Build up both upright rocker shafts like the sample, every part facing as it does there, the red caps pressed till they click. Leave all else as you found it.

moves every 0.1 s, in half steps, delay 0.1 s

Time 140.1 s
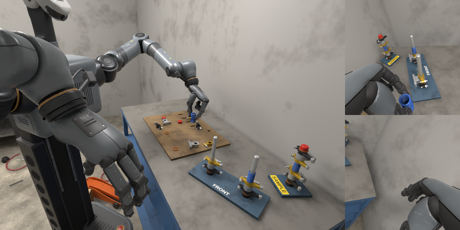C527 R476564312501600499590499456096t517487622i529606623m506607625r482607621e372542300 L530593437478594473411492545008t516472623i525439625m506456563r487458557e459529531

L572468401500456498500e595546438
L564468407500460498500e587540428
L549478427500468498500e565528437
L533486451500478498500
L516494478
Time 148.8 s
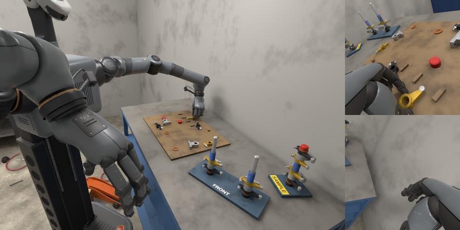C527 R476564312500600500590499456096t517487622i529606623m506607625r482607621e372542300 L542641528487599501488498599013t517474624i525434625m506456575r487460566e475557524

Lt500496499i500504499
Lt500491497i499509497m500500497r500500497
Lt501485496i499514495
Lm500500497r500500497
L500492500i499514496m500500497r500500497
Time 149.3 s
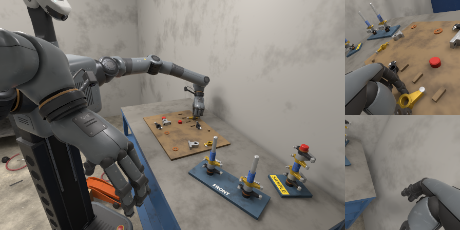C527 R476564312500600500590499456096t517487622i529606623m506607625r482607621e372542300 L542641528487599501488498599010t516472623i525435624m506456572r487460564e475557524

L500478500t504486497m500500497r500500497
L502458494502498500500m500500497r500500497
L504434480500494500500m500500497r500500497
L509422458500482500500
L515430426500466500500m500500497r500499498
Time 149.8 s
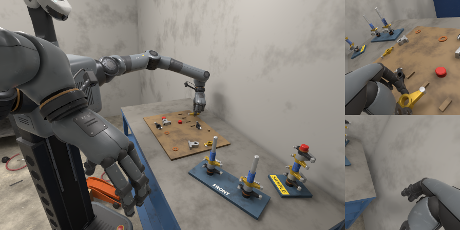C527 R476564312500600499590499456096t517487622i529606623m506607625r482607621e372542300 L543630525487599501484497599010t516471623i525435625m506456567r487460559e472551527

L520444396498454500500
L524456380498448500500
L524464374498444500500m500499498r500499499
L524468374500442500500
L524468378500446500500
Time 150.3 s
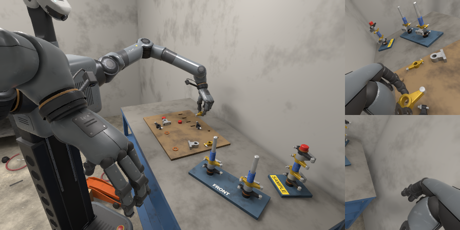C527 R476564312500600500590499456096t517487622i529606623m506607625r482607621e372542300 L548617496487599495442496581010t516471623i525435625m506455564r487458557e463536531

L522470386498450500500
L520472392498454498500
L518474394498454498500
L518474394498454500500e530518485
L520474388500452500500
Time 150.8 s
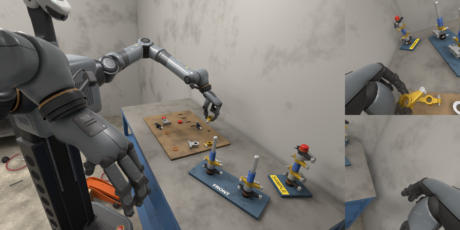C527 R476564312500600499590499456096t517487622i529606623m506607625r482607621e372542300 L554610465491599490412496547010t516471623i525435625m506455563r487458557e463536530

L524470378500448500500
R500500498 L524470374500444500500
L526468370500442500500
L524468372500442500500
L524468372500442500500e582536376
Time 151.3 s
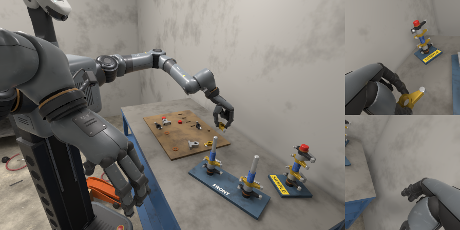C527 R476564312500600499590499456096t517487622i529606623m506607625r482607621e372542300 L560601432496599487400496499010t516471623i525435625m506455563r487458557e481547517

L522470372500444500500e571522357
L522470372500444500500e557514339
L522470372502444500500e537506323
L520472376502446500500e513492318
L516476394500454500500
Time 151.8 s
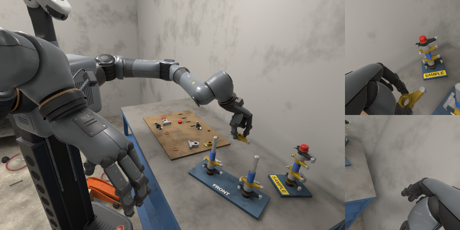C527 R476564312500600499590499456096t517487622i529606623m506607625r482607621e372542300 L566592398504599487414496449010t516471623i525435625m506455563r487458557e498553477

L511480422500466500500
R500498504 L507488458500478500500
L504496488
hold
L502500504500500498500
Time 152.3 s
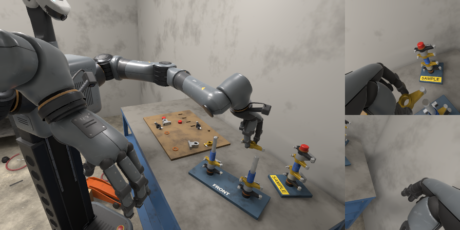C527 R476564312500600500590499456096t517487622i529606623m506607625r482607621e372542300 L569589383507599488427497431010t516471623i525435625m506455563r487458557e495550447

Lt505486496r500499499
L498500498
R496500496 L500502488
L507504472500498500500
L511504464500496500500
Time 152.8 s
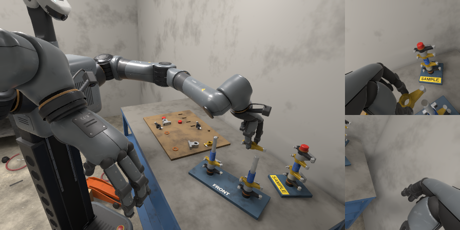C527 R476564312500600499590499456096t517487622i529606623m506607625r482607621e372542300 L569589382507599488428497431010t518472623i525435625m506455563r486457556e494551446

R500500500 L509506466t502486496
L507512470500498502500e448498409
Re500500502 L508504482500498500500e444494417
Re500500502 L506496494e477492470
L504504504e510496512
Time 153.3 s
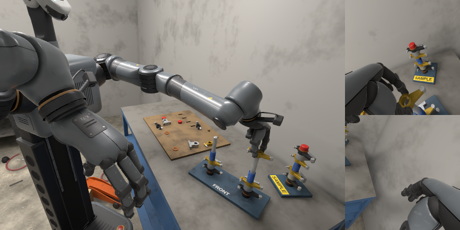C527 R476564312500600500590499456096t517487622i529606623m506607625r482607621e372542300 L572591374507599489429497430010t518471623i525435625m506455563r486457556e483550425

R502498504 L504516510e518500522
L506516512
L506514506
L502512502
R496500498 L496514498
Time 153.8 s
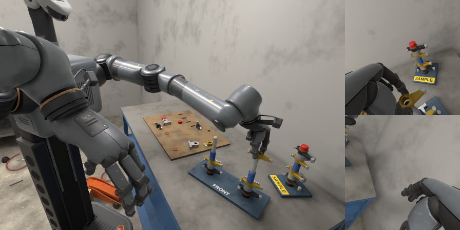C527 R476564312500600500590499456096t517487622i529606623m506607625r482607621e372542300 L573594376507599488429497430010t517472623i525436625m506455563r486457556e485550427

L500514500
hold
hold
hold
hold
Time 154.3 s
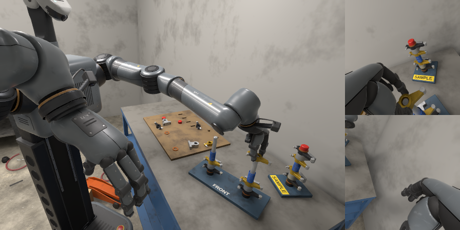C527 R476564312500600499590499456096t517487622i529606623m506607625r482607621e372542300 L573596376507599489429497430010t517472623i525436625m506455563r486457556e485551427

hold
L500516500
L500536500
L500554500
L500558500
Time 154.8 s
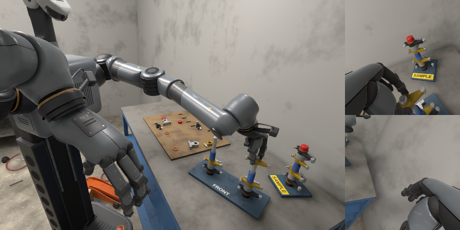C527 R476564312501600500590499456096t517487622i529606623m506607625r482607621e372542300 L573602376507599489429497429010t517472623i525436625m506455563r486457556e485553427

L500546500
L500530500
L500512498500500498500
hold
L500500500
